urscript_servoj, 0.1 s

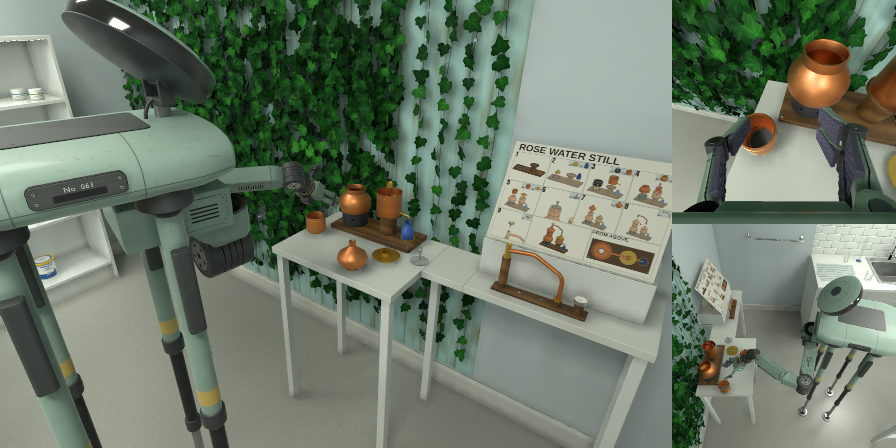R joints -97 94 88 122 130 61 -64, 727 332 144, 69 36 -63, 46 -89 0, 83. Torso joints 592. Base. Camera -50 -824 724, 52 73 -44, 81 -59 -2
servoj([-1.6964, 1.6399, 1.5321, 2.1224, 2.2644, 1.0691, -1.1211])
rq_move(78)
set_torso([0.592])
set_base([0.000, 0.000, 0.0000])

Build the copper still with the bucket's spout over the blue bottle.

servoj([-1.7591, 1.5879, 1.5981, 2.1103, 2.3400, 1.0170, -1.0993])
set_base([0.000, 0.000, -0.0001])
